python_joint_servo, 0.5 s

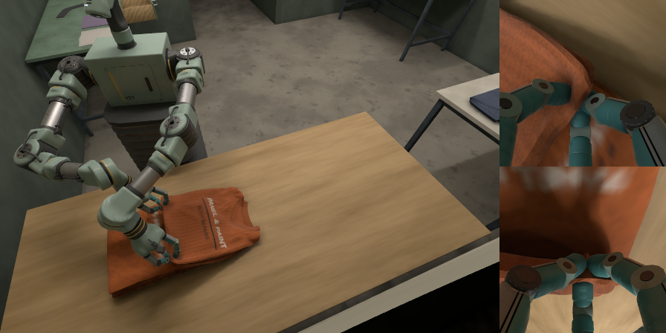R joints 77 13 -79 87 -122 90 57, 505 69 122, -3 39 -92, -97 20 11, 4, tips 0 -5 147, 7 8 146, -12 7 142. L joints 88 1 -102 42 -138 99 2, 700 117 123, 26 34 -90, 95 -23 19, 2, tips 0 3 146, 15 -10 145, -4 -5 148. Torso joints 369. Base. Camera 960 363 893, -61 4 -79, 10 99 -2
right.servo_j([1.338, 0.233, -1.384, 1.521, -2.123, 1.577, 1.000])
right.gripper.move(0.004)
right.move_thumb(0.000, -0.005, 0.147)
right.move_index(0.007, 0.008, 0.146)
right.move_middle(-0.012, 0.007, 0.142)
left.servo_j([1.544, 0.020, -1.784, 0.732, -2.413, 1.733, 0.041])
left.gripper.move(0.002)
left.move_thumb(0.000, 0.003, 0.146)
left.move_index(0.015, -0.010, 0.145)
left.move_middle(-0.004, -0.005, 0.148)
torso.move(0.369)
base.move(0.000, 0.000, 0.000)

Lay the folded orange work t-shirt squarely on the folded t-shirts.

right.servo_j([1.337, 0.236, -1.384, 1.520, -2.121, 1.577, 0.998])
right.gripper.move(0.030)
right.move_thumb(0.000, 0.025, 0.124)
right.move_index(-0.026, -0.015, 0.114)
right.move_middle(0.014, -0.007, 0.124)
left.servo_j([1.542, 0.015, -1.784, 0.724, -2.413, 1.732, 0.037])
left.gripper.move(0.039)
left.move_thumb(0.000, -0.026, 0.124)
left.move_index(-0.017, 0.010, 0.119)
left.move_middle(0.032, 0.018, 0.111)
base.move(0.003, -0.011, 0.000)
